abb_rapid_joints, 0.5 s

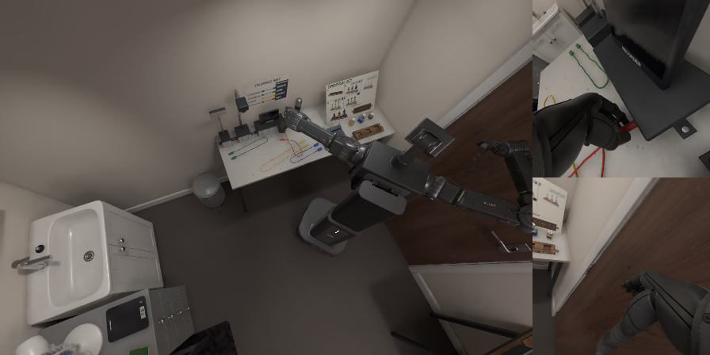R joints 30 117 -13 126 102 -59 32, 398 -366 1265, 0 0 -100, 100 0 0, 81, tips 13 -10 103, 18 89 104, 3 90 105, -11 90 102, -24 88 86. L joints 68 83 -115 70 87 -54 138, 307 650 861, 31 -15 -94, 75 -57 34, 5, tips 11 -32 104, 20 -49 105, 3 -49 105, -8 -35 48, -18 -34 43. Torso joints 832. Base. Camera -614 302 2239, 35 18 -92, 48 -88 1
T_ROB_R: MoveAbsJ [29.8,116.5,-12.5,126.3,101.6,-58.9,31.8], vmax, fine, tool0;
T_ROB_R: g_MoveTo 80.6;
T_ROB_R: Set_thumb [12.5,-10.4,103.3];
T_ROB_R: Set_index [17.8,89.0,104.3];
T_ROB_R: Set_middle [3.3,89.6,105.3];
T_ROB_R: Set_ring [-10.5,89.9,102.2];
T_ROB_R: Set_little [-23.7,87.8,85.8];
T_ROB_L: MoveAbsJ [67.9,83.1,-114.9,69.6,87.1,-54.0,137.8], vmax, fine, tool0;
T_ROB_L: g_MoveTo 4.6;
T_ROB_L: Set_thumb [11.1,-31.6,104.0];
T_ROB_L: Set_index [19.9,-48.9,104.7];
T_ROB_L: Set_middle [3.3,-48.8,105.4];
T_ROB_L: Set_ring [-8.1,-35.1,47.7];
T_ROB_L: Set_little [-18.1,-34.3,43.1];
Set_torso [831.6];
Set_base [0.0,0.0,0.0];

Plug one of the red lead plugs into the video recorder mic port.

T_ROB_R: MoveAbsJ [29.2,116.5,-12.0,126.2,101.4,-58.9,32.0], vmax, fine, tool0;
T_ROB_L: MoveAbsJ [67.6,81.7,-114.6,67.0,88.3,-53.8,137.5], vmax, fine, tool0;
T_ROB_L: g_MoveTo 0.0;
T_ROB_L: Set_thumb [16.6,-61.3,88.7];
T_ROB_L: Set_index [17.4,-34.5,98.3];
T_ROB_L: Set_middle [4.3,-33.9,97.1];
T_ROB_L: Set_ring [-9.1,-36.2,46.6];
T_ROB_L: Set_little [-18.1,-35.4,42.9];
